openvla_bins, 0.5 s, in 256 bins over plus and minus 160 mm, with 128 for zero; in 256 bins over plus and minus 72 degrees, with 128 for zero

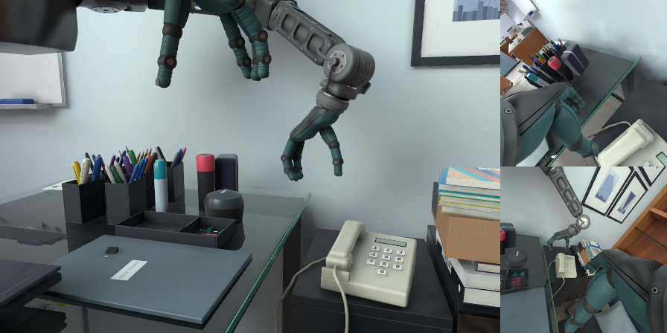R -49 -115 466, 4 95 32, 86 -20 48, 96, tips 15 -12 123, 21 106 124, 4 106 125, -13 107 122. L 141 11 798, 16 98 7, 81 -10 -58, 75, tips 15 -2 124, 21 -92 125, 4 -92 125, -12 -92 121. Base. Camera 1042, 0 -98 -19

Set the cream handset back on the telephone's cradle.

done
